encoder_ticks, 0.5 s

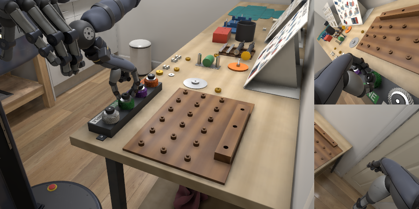R joints 98 70 -61 126 -97 97 -126, 440 -278 331, 0 0 -100, 100 0 0, 96, tips 15 -12 123, 21 106 124, 4 106 125, -13 107 122, -28 104 102. L joints 94 17 -110 123 68 -106 154, 411 83 79, 0 0 -100, -67 -75 0, 28, tips 15 -25 124, 24 -68 126, 6 -68 126, -10 -40 66, -22 -39 60. Torso joints 711. Base. Camera 703 -587 472, -24 83 -51, 96 27 -1
3160,2842,1359,3486,946,3152,610,96,15,-12,123,21,106,124,4,106,125,-13,107,122,-28,104,102,3122,2243,802,3443,2816,842,3803,28,15,-25,124,24,-68,126,6,-68,126,-10,-40,66,-22,-39,60,711,0,0,2048

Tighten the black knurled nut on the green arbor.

3159,2843,1359,3487,945,3152,611,96,15,-12,123,21,106,124,4,106,125,-13,107,122,-28,104,102,3139,2239,784,3448,2816,863,3797,18,15,-30,124,24,-62,126,6,-62,126,-10,-40,66,-21,-39,59,712,0,0,2048
